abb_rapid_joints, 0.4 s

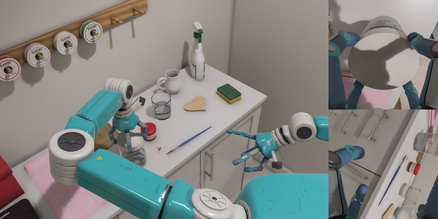R joints 72 21 -72 90 88 -38 26, 403 152 79, -5 79 -61, 68 48 55, 120, tips 0 -41 123, 93 0 111, 0 92 112, -43 0 123. L joints 72 92 -76 91 -79 79 -63, 442 522 124, 1 0 -100, 21 -98 0, 83, tips 0 49 123, 48 0 123, 0 -48 123, -48 0 123. Torso joints 394. Camera -257 293 895, 73 11 -67, 7 -99 -8
T_ROB_R: MoveAbsJ [72.4,20.7,-72.4,90.2,87.6,-37.9,25.5], vmax, fine, tool0;
T_ROB_R: g_MoveTo 119.9;
T_ROB_R: Set_thumb [0.0,-41.1,122.8];
T_ROB_R: Set_index [92.6,0.0,110.8];
T_ROB_R: Set_middle [0.0,92.2,111.6];
T_ROB_R: Set_ring [-43.3,0.0,123.0];
T_ROB_L: MoveAbsJ [72.3,91.9,-76.0,91.1,-78.6,79.4,-63.4], vmax, fine, tool0;
T_ROB_L: g_MoveTo 83.1;
T_ROB_L: Set_thumb [0.0,48.7,123.0];
T_ROB_L: Set_index [48.1,0.0,123.1];
T_ROB_L: Set_middle [0.0,-47.8,123.0];
T_ROB_L: Set_ring [-48.3,0.0,122.7];
Set_torso [394.5];

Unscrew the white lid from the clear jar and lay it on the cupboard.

T_ROB_R: MoveAbsJ [72.5,20.5,-72.3,89.8,87.8,-38.0,25.3], vmax, fine, tool0;
T_ROB_R: Set_thumb [0.0,-41.0,122.8];
T_ROB_R: Set_index [91.8,0.0,110.7];
T_ROB_R: Set_middle [0.0,92.3,111.6];
T_ROB_R: Set_ring [-43.6,0.0,123.2];
T_ROB_L: MoveAbsJ [74.5,91.6,-80.0,90.8,-77.9,78.1,-17.9], vmax, fine, tool0;
T_ROB_L: g_MoveTo 68.3;
T_ROB_L: Set_thumb [0.0,14.3,113.9];
T_ROB_L: Set_index [-5.8,1.0,100.1];
T_ROB_L: Set_middle [4.0,4.2,101.0];
T_ROB_L: Set_ring [2.7,1.0,101.7];
